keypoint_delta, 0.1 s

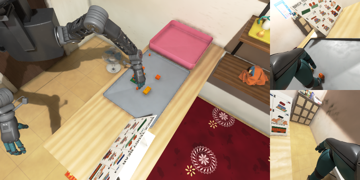R -470 770 220, 0 100 0, 21 0 -98, 96, tips 15 -12 123, 21 106 124, 4 106 125, -13 107 122. L 72 945 665, 1 100 1, -38 -1 93, 19, tips 15 -23 124, 15 -71 125, 6 -44 74, -10 -40 66. Base. Camera 1781, 5 83 55, 100 -5 0

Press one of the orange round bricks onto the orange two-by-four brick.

R500500500 L500500500t500500500i500500500m500499500r500501500
